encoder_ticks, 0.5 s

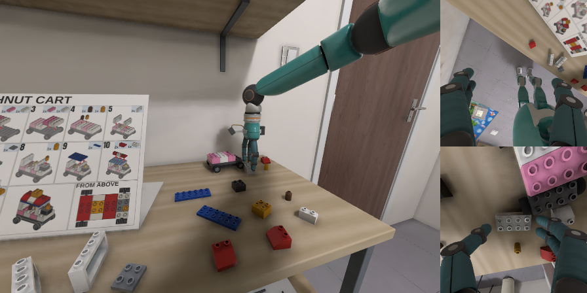R joints 78 92 -84 85 102 -66 52, 454 -521 37, -1 0 -100, 73 -68 -1, 75, tips 0 -47 146, 12 46 146, -12 46 147. L joints 111 70 -59 98 110 -110 148, 457 220 340, 0 0 -100, 0 -100 0, 126, tips 0 75 145, 12 -74 147, -12 -74 147. Torso joints 449. Base. Head -46 15. Camera 170 -67 239, 67 -69 -27, -72 -70 0
2934,3094,1098,3014,3210,1296,2637,75,0,-47,146,12,46,146,-12,46,147,3311,2850,1376,3165,3298,793,3738,126,0,75,145,12,-74,147,-12,-74,147,449,0,0,2048,1526,2223

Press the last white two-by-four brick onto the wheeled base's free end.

2951,3085,1053,3008,3217,1327,2643,76,0,-47,146,12,46,146,-12,45,146,3315,2851,1378,3166,3299,791,3739,126,0,75,145,12,-74,147,-12,-74,147,448,0,0,2048,1527,2223
